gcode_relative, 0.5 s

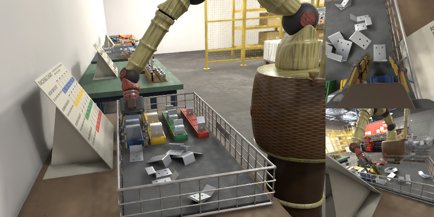R 633 325 56, -20 54 -82, 94 35 0, 64. Base. Camera 264 1210 500, 26 -91 -31, -97 -25 -6

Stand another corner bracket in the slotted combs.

G91 G1 X-0.3 Y-0.2 Z-2.2 A-0.2 B-0.1 C0.1 S37.7
